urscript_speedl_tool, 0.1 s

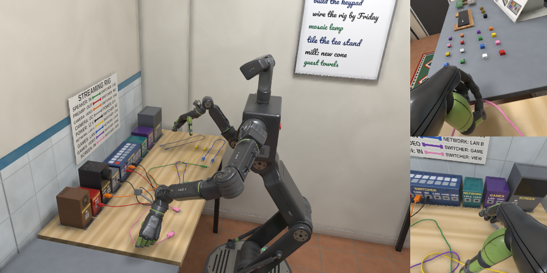R -101 846 1899, -22 88 -42, -87 2 49, 96, tips 15 -12 123, 21 106 124, 4 106 125, -13 107 122, -28 104 102. L -227 982 1099, -41 91 2, 4 0 100, 0, tips 17 -38 107, 20 -51 108, 7 -45 64, -10 -43 56, -22 -42 51. Base. Camera 1826, 2 42 91, 100 -4 0

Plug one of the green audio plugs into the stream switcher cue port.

speedl(in_tool([0.000, 0.000, 0.000, 0.00, 0.00, 0.00]), a=5) # right
rq_move(0) # right
set_thumb([0.000, 0.000, 0.000]) # right
set_index([0.000, 0.000, 0.000]) # right
set_middle([0.000, 0.000, 0.000]) # right
set_ring([0.000, 0.000, 0.000]) # right
set_little([0.000, 0.000, 0.000]) # right
speedl(in_tool([0.002, -0.071, -0.015, 0.00, 0.00, 0.00]), a=5) # left
rq_move(254) # left
set_thumb([0.000, 0.000, 0.000]) # left
set_index([0.000, 0.000, 0.000]) # left
set_middle([0.000, 0.000, 0.000]) # left
set_ring([0.000, 0.000, 0.000]) # left
set_little([0.000, 0.000, 0.000]) # left
set_base([0.000, 0.000, 0.00])
